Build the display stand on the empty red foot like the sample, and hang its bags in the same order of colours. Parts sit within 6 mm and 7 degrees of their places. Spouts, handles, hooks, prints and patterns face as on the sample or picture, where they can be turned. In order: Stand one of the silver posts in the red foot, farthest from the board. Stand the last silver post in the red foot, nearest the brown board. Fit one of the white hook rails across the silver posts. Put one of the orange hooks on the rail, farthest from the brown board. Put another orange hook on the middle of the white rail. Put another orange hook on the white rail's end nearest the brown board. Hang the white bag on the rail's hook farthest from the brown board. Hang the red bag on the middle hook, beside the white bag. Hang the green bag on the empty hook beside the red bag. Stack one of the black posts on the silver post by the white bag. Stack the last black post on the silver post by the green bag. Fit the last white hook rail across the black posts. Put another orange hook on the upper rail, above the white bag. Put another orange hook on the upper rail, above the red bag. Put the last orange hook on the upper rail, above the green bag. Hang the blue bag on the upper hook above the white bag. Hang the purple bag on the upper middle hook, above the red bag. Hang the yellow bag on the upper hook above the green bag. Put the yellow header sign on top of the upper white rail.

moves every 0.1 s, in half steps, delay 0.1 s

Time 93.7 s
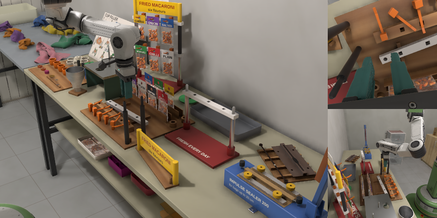C528 R463681624501600499452501587028e395607669

R498592499502486501500
R500572500500494500500
R499546502500498500500
R500522500
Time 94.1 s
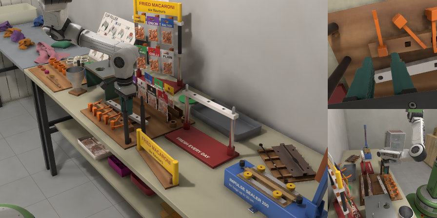C528 R462699624500600500443500582028e393616663

R500510500
hold
hold
hold
R500508500500498500500
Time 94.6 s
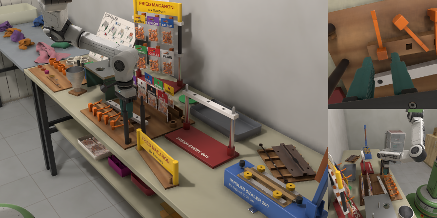C528 R462702624500600500443500582028e393617662

R500518500
R499532498500498500500
R501542498
R500538500
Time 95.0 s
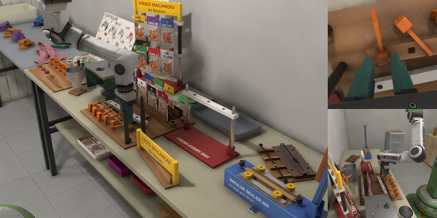C528 R462707623500600500442500581028e393619661

R500524500
R500510500
hold
R500500500
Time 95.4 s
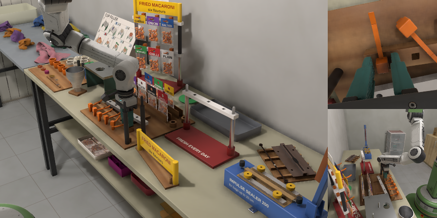C528 R462711624500600500442500581028e394621659

R500500500500500500472
hold
hold
hold
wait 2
